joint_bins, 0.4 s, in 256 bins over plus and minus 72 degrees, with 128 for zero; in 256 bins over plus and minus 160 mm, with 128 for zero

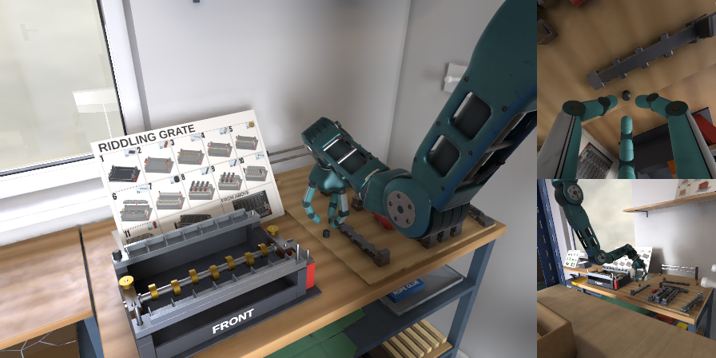R joints -15 14 85 -33 -76 -123, 500 54 66, 0 0 -100, -77 64 -1, 31, tips 0 -24 152, 21 12 152, -21 12 152. Torso joints 780. Base. Camera -205 324 562, 87 -15 -46, -18 -98 -1

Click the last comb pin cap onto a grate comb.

128 128 126 129 130 129 54 128 128 128 128 128 128 128 128 128 128 128 128 128
